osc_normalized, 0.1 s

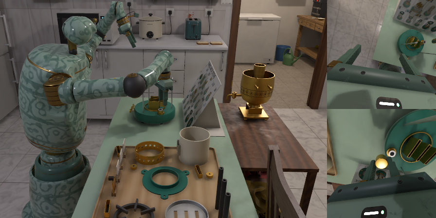R 559 -42 138, 0 0 -100, -39 92 0, 33. L 415 342 346, 42 0 -91, -1 -100 0, 110. Base. Camera 464 -1402 705, 7 91 -41, 100 -7 1

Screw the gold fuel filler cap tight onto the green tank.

[0.000, 0.000, 0.000, 0.000, 0.000, 0.000, 1.00, 0.000, 0.002, -0.001, 0.000, 0.000, 0.000, -1.00, -0.010, 0.125, -0.034]
